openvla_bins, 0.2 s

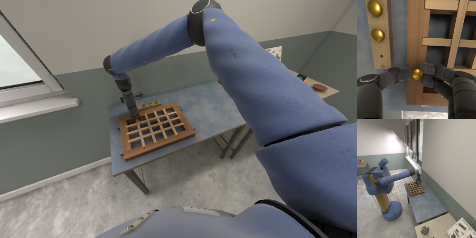R -305 -35 840, -1 67 74, 38 69 -62, 16, tips 0 -21 159, 15 16 160, -15 18 160. Base. Head -5 47. Camera 643, 0 -68 -74

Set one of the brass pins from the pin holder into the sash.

128 130 130 128 128 128 1 128 128 128 128 128 128 128 128 128 128 128 128 128 128
